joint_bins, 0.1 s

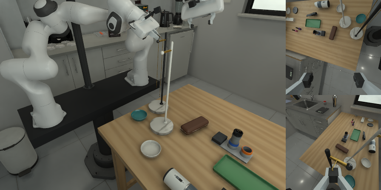R joints -36 -56 78 121 59 26 -5, 438 146 413, 75 34 -56, 41 -91 0, 0. L joints -6 -25 2 122 21 65 85, 543 342 461, 32 -29 -90, -95 -13 -29, 80. Camera 1000 -449 603, -63 56 -54, 67 74 -1

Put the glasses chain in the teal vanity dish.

126 132 122 121 120 141 130 1 128 128 128 128 128 128 128 255
